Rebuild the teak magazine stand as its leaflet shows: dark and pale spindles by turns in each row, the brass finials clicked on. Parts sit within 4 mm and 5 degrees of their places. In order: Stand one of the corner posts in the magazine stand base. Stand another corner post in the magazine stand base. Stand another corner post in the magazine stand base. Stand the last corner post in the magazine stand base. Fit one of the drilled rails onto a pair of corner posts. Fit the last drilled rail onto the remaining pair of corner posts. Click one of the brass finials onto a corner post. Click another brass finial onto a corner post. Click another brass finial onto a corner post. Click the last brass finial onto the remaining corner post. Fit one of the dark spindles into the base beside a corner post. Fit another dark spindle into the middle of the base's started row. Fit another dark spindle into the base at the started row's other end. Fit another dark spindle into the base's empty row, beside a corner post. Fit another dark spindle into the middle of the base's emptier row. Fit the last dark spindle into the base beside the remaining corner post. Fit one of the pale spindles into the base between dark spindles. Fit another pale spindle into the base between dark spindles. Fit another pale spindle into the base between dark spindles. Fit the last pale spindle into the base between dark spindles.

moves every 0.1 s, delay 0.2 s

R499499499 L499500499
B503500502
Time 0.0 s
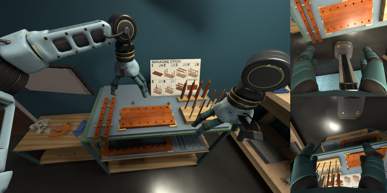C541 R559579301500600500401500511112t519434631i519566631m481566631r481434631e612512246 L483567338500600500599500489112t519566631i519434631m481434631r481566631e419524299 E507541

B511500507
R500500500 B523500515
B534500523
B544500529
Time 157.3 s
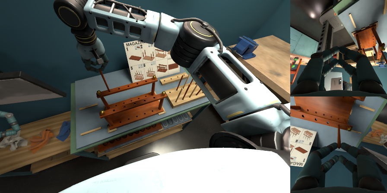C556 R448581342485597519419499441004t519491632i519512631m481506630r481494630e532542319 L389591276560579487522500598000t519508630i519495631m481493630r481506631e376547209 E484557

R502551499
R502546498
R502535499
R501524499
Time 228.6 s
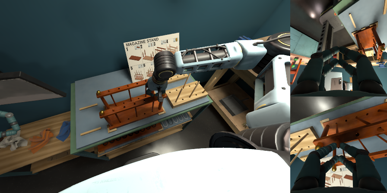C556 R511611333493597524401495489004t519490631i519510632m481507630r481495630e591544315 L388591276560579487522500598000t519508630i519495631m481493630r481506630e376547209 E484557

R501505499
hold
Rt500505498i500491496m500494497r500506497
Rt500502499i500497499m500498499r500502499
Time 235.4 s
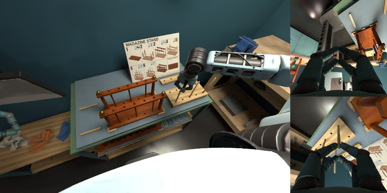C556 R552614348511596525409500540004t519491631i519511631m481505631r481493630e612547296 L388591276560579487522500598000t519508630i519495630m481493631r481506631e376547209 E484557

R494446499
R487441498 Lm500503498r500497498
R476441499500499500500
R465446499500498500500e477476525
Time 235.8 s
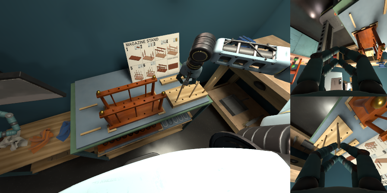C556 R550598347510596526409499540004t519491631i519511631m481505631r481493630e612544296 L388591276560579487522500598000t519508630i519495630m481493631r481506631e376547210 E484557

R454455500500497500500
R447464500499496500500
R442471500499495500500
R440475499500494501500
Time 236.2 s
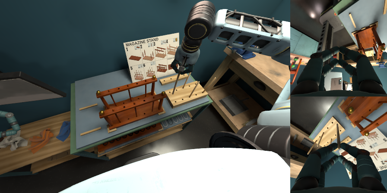C556 R536581347510596526407500538004t519491631i519511631m481505631r481493630e602536305 L388591276560579486522500598000t519508630i519495630m481493630r481506630e376547209 E484557

R440477499500494501500e451479526
R439478499500493502500e449480522
R439478500500493502500e447481518
R439478500500493502500
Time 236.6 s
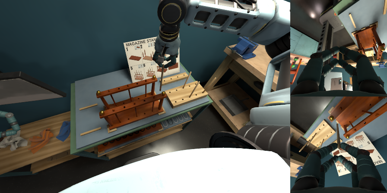C556 R515573347508596525405500531004t519491631i519511631m481505631r481493630e585529315 L388591276560579487522500598000t519508630i519495630m481493630r481506630e376547209 E484557

R439478500501493502500
R439478500500493502500
R440478500501493502500
R441478500500494501500
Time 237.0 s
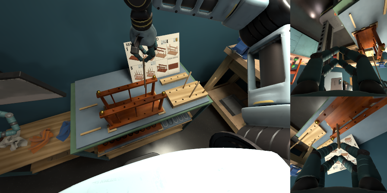C556 R494565347505597525403499523004t519491631i519511631m481505631r481493630e566524319 L388591276560579487522500598000t519508630i519495630m481493630r481506630e376547209 E484557

R443480500501495501500e442490494
R446485500501495501500e444492490
R456497500
R468509500501498502500t500506498i500488495
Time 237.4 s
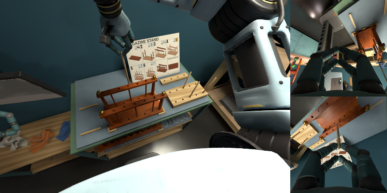C556 R473559347503597525401499517004t519491631i519511631m481505631r481493630e545520317 L389591276560579487522500598000t519508630i519495630m481493630r481506630e376547209 E484557

R482517501
R492518501
R499514500
R501509499
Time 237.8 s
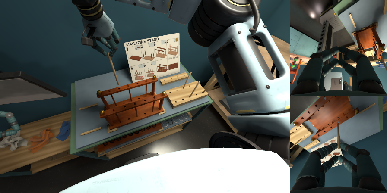C556 R464563347502597525401498516004t519491631i519511631m481505631r481493630e538522316 L389591276560579487522500598000t519508630i519495630m481493630r481506630e376547209 E484557

hold
hold
hold
hold
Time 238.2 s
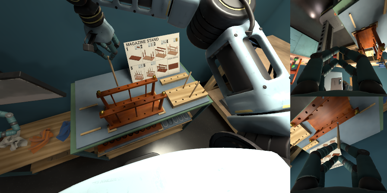C556 R464565347501597525401497515004t519491631i519511631m481505631r481493630e537523317 L389591276560579487522500598000t519508630i519495630m481493630r481506630e376547209 E484557

hold
hold
hold
R503499499
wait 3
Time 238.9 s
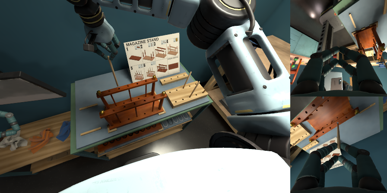C556 R464565347501597525401497515004t519491631i519511631m481505631r481493630e538523317 L389591276560579487522500598000t519508630i519495630m481493630r481506630e376547209 E484557

hold
R501505500
R501510500
R501513500 Li500504499
R502513500
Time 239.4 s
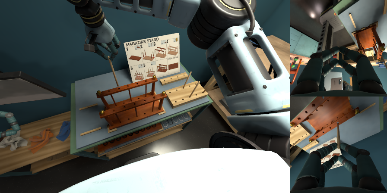C556 R464567347501597525401497515004t519491631i519511631m481505631r481493630e538524317 L389591276560579487522500598000t519508630i519495630m481493630r481506630e376547209 E484557

R502513499
R502515499
R501520499
R501527499e499509503
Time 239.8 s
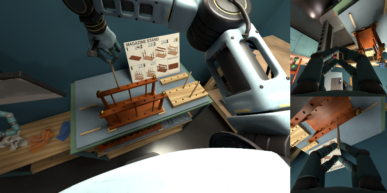C556 R464571347501597525401497516004t519491631i519511631m481505631r481493630e538526318 L389591276560579487522500598000t519508630i519495631m481493630r481506630e376547209 E484557

R501536499
R501542499
R501549499
R502552498500500500500
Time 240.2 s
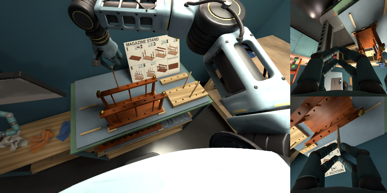C556 R464583347502597525401497516004t519491631i519511631m481505631r481493630e539530319 L389591276560579487522500598000t519508630i519495631m481493630r481506630e376547209 E484557

R502551499
R502545499e496520503
R502535499e497513501 Li500503498
R502524498
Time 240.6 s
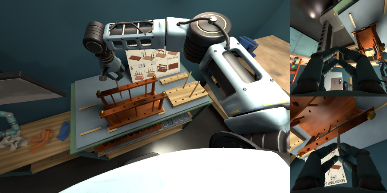C556 R464601347502597525401498516004t519491631i519511631m481505631r481493630e538539321 L389591276560579487522500598000t519508630i519495631m481493630r481506630e376547209 E484557

R501514499
R501507499
hold
hold
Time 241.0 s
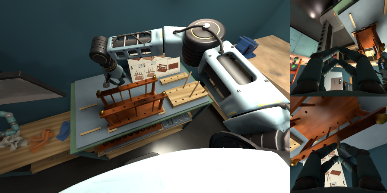C556 R464607347502597525401498516004t519491631i519511631m481505631r481493630e538541321 L389591276560579487522500598000t519508630i519495630m481493630r481506630e376547209 E484557

hold
R502503499500500499500
R501506499
R501509499
R501510499500500499500
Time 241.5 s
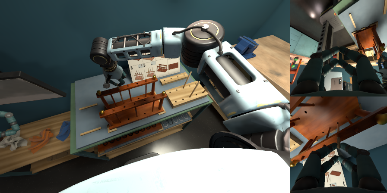C556 R464608347502597525401498515004t519491631i519511631m481505631r481493630e538541321 L389591276560579487522500598000t519508630i519495630m481493630r481506630e376547209 E484557

R502510499
R502509499
R501507500
R501504500
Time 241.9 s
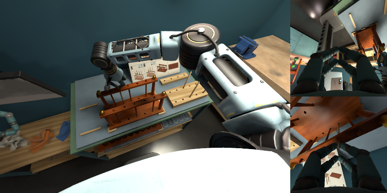C556 R464612347504597525401500516004t519491631i519511631m481505631r481493630e536543321 L389591276560579487522500598000t519508630i519495630m481493630r481506630e376547209 E484557

R501502499
Rt500505498i500491496m500493497r500506497
Rt500502499i500497499m500498499r500502499
Rt500499500i500501500m500501500r500499500
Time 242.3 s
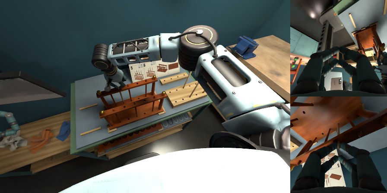C556 R464613347504597525401500516004t519491631i519511631m481505631r481493630e536544321 L389591276560579487522500598000t519508630i519495630m481493630r481506630e376547209 E484557

Rt500497500i500503500m500503500r500497500
Rt500495500i500505500m500505500r500495500
Rt500492500i500508500m500510500r500493500
Rt500495500i500504500m500510500r500493500
hold
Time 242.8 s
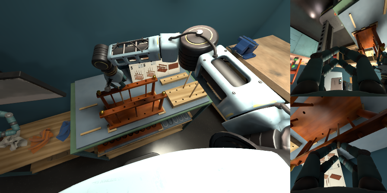C556 R464613347504597525401500515010t519488631i519514631m481507631r481490631e536544321 L389591276560579487522500598000t519508630i519495630m481493630r481506630e376547209 E484557

Ri500499500
hold
hold
hold
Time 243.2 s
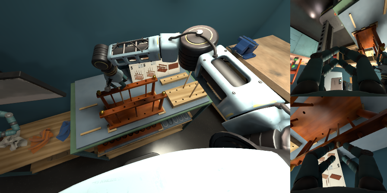C556 R464613347504597525401500516018t519483631i519517631m481517631r481483631e536544321 L389591276560579487522500598000t519508630i519495630m481493630r481506630e376547209 E484557

R502491500
R503481500
R509465500
R518456500
R534458502499502500500e532478504
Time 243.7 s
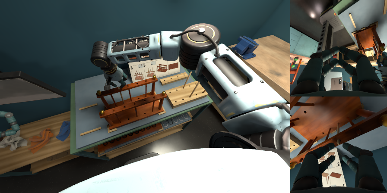C556 R464608347503597525401499515018t519483631i519517631m481517631r481483631e538542321 L389591276560579487522500598000t519508630i519495630m481493630r481506630e376547209 E484557

R550469504499504500500e545480504
R562482506499507500500
R568491506499508499500 Lm500504499
R570495506498509499500
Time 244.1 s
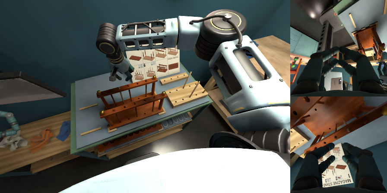C556 R478596349503597525402499519018t519483631i519517631m481517631r481483631e552535323 L389591276560579487522500598000t519508630i519495630m481493630r481506630e376547209 E484557

R570496506498510499500
R570496506498511499500e556499488
R570497505499511499500e554499484 Lr500496499
R570497505499511499500
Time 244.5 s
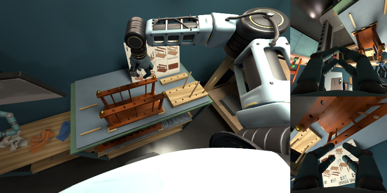C556 R502595351506597523405499530018t519483631i519517631m481517631r481483631e573535321 L388591276560579487522500598000t519508630i519495630m481493630r481506630e376547209 E484557

R570497505499511500500
R570497505498512500500
R570497505498512500500
R570496506498512499500
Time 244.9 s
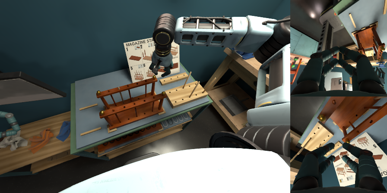C556 R522594353508597522408499540018t519483631i519517631m481517631r481483631e587535316 L388591276560579487522500598000t519508630i519495630m481493630r481506631e376547209 E484557

R570496506499511499500
R570496506499511499500
R570497505499510499500
R570501505499509499500
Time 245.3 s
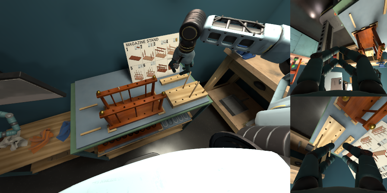C556 R548593356511598519415499553018t519483631i519517631m481517631r481483631e606540303 L388591276560579487522500598000t519508630i519495630m481493630r481506631e376547209 E484557

R568508505499508499500
R561522504 Lr500497498
R551537503500504499500 Lm500503498
R536548502
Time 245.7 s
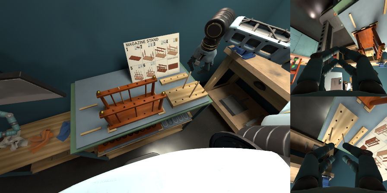C556 R571595359513598516421500561018t519483631i519517631m481517631r481483631e614545292 L388591276560579487522500598000t519508630i519495630m481493630r481506631e376547209 E484557

R521552501 Li500504499
R509543500 Lm500503499
R503532499500500500500
R501518498 Lr500497499
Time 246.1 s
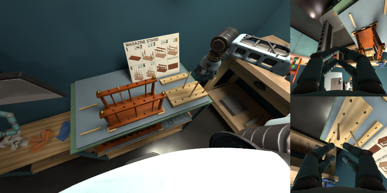C556 R580610360514598516422501563018t519483631i519517631m481517631r481483631e616548289 L388591276560579487522500598000t519508630i519495630m481493630r481506630e375547209 E484557

R501510498
hold
hold
hold
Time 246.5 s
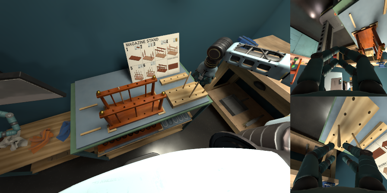C556 R581616360514598516422501563018t519483631i519517631m481517631r481483631e616549289 L388591276560579487522500598000t519508630i519495631m481493630r481506630e376547209 E484557

R500500499
hold
R499500499
R499500499 Lr500496499
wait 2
Li500503498
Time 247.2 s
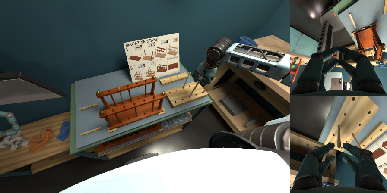C556 R580617360514598516422501563018t519483631i519517631m481517631r481483631e616549289 L388591276560579487522500598000t519508630i519495631m481493630r481506630e376547209 E484557

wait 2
R500499500t500506500i500494500m500495500r500504501
hold
Ri500494499
R500499499t500506500i500494500m500495500r500505500
Rt500506500i500494500m500495500r500506500
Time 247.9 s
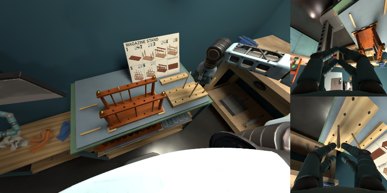C556 R580617360514598516422501563009t519488631i519513632m481514631r481486631e616549289 L388591276560579487522500598000t519508630i519495630m481492630r481506631e376547209 E484557

Rt500501500i500499500m500495500r500506500
Rm500495500r500506500
Rm500495500r500505500
Rt500506498i500493498m500498499r500503498
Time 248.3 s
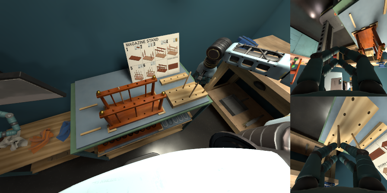C556 R580616360513598516422501563007t519489632i519512632m481508631r481492632e616549289 L388591276560579487522500598000t519508630i519495630m481492630r481506631e376547209 E484557

Rt500509497i500488496m500493497r500508496
Rt500510496i500486495m500492495r500509495
R500498499
R500493499
R500485499t500508497
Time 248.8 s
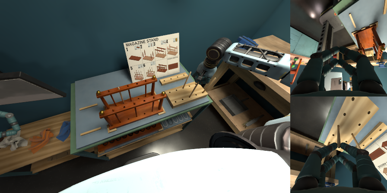C556 R580616360514598516422501563004t519491631i519511632m481506630r481494631e616549289 L388591276560579487522500598000t519508630i519495630m481492630r481506631e376547209 E484557

R501470500t500506498i500490496m500496498r500505498
R500456500t500505499i500492497m500498499r500503499
R494444501t500505498
R487440500t500506498i500491497m500496499r500504498
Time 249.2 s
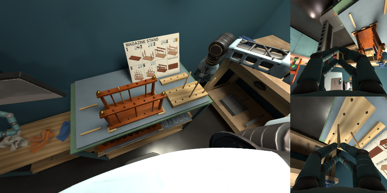C556 R580608360513598516422500563004t519491632i519511632m481507630r481494631e617548288 L388591276560579487522500598000t519508630i519495630m481492630r481506631e376547209 E484557

R475441501500498500500t500507497i500490496m500495498r500505497
R464447500500496500500i500489495m500494497r500506497
R452456499500494500500t500508497i500487495m500493497r500507497
R444465498500492500500i500487494m500492496r500508496e477480529
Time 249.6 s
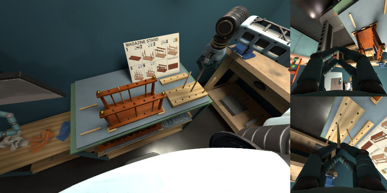C556 R573588360513598517421500561004t519491632i519511632m481507630r481494630e614544293 L388591276560579487522500598000t519508630i519495630m481492630r481506631e375547210 E484557

R440472498501490500500e473481531
R438476498501488500500e470480530
R437478497501487500500
R437478497501487501500
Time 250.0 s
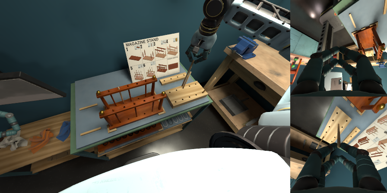C556 R553577360512598519415500552003t519491632i519511632m481507630r481495630e606538302 L388591276560579487522500598000t519508630i519495630m481492630r481506631e376547209 E484557

R437478497501487501500
R438478498501487501500
R438479498501487501500
R438478497501487501500e455483519
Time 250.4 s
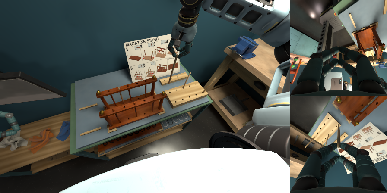C556 R531569359509597521408500538003t519491632i519511632m481507630r481495630e592532312 L388591276560579487522500598000t519508630i519495630m481492630r481506631e376547209 E484557

R437478497501487501500e452482516
R438478497501488501500e450483513
R440481497501490502500e449486510
R444485497501491502500
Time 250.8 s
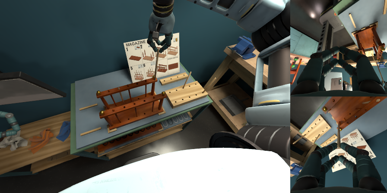C556 R509562358505597522403500524003t519491632i519511632m481507630r481495630e576526318 L388591276560579487522500598000t519508630i519495630m481492630r481506631e376547209 E484557

R454496498
R466508498501496501500
R480517499
R491519499
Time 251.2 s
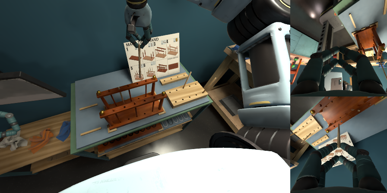C556 R493559357502597523401499516003t519491632i519511632m481507630r481495630e563524319 L388591276560579487522500598000t519508630i519495630m481492630r481506631e376547209 E484557

R498514500t500506497i500490496m500495498r500505498 Li500504499
R502509500t500505498i500493497m500497499r500503499
hold
R502502499m500497499
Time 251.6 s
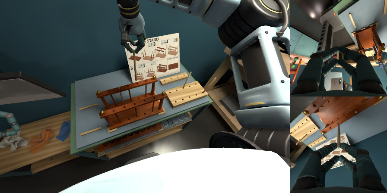C556 R489565357502597523401498515004t519491632i519511632m481507630r481494630e559526321 L389591276560579487522500598000t519508630i519495631m481492630r481506631e376547209 E484557

Ri500492497
R501500499
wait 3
R503499499
hold
hold
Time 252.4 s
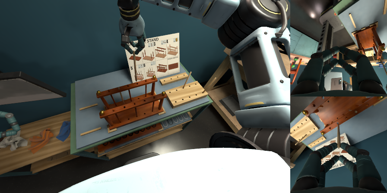C556 R489566357502597523401498515004t519491632i519511632m481507630r481494631e560527321 L388591276560579487522500598000t519508630i519495631m481492630r481506631e376547209 E484557

Li500503498
R502499499
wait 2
R502504499
R503509499
R503513499
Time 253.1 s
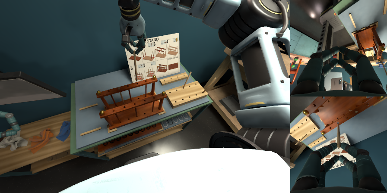C556 R489565357502597523401498515004t519491632i519511632m481507630r481494631e560527321 L388591276560579487522500598000t519508630i519495630m481492630r481506631e376547209 E484557

R503514499
R502514499
R502515499
R501520499
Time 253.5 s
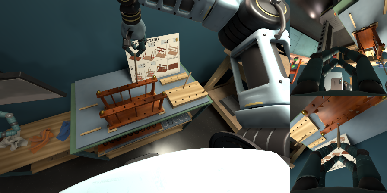C556 R489570357502597523401498515004t519491632i519511632m481507630r481494631e561529321 L388591276560579487522500598000t519508630i519495630m481492630r481506631e376547209 E484557

R500527499500500499500e499508502
R500536499
R500542500
R501549499
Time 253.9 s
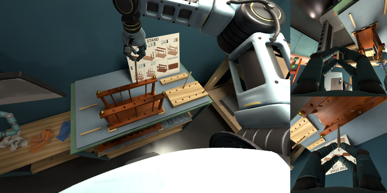C556 R489578357502597523401499515004t519491632i519511632m481507630r481494631e561532322 L388591276560579487522500598000t519508630i519495630m481492630r481506631e376547209 E484557

R502553499t500506498i500490497m500495498r500505498
R502551499i500489496m500494498
R502545499t500507497i500488495m500493497r500507497e499516502
R501534499t500508497i500487495m500493497e499512501
